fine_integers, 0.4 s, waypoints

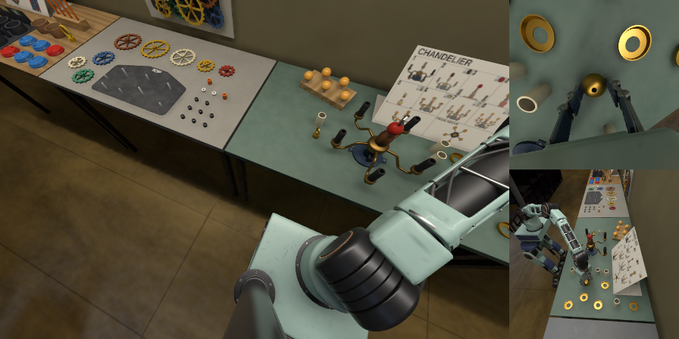R 529 -429 27, 0 0 -100, -59 -80 0, 54. Base. Camera -24 161 683, 40 18 -90, 42 -91 0
52871,-42925,2729,-29823,9828,34,5439,0,0,0

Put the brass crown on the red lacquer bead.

53040,-40673,7891,-30081,9000,-10,4874,7,7,1
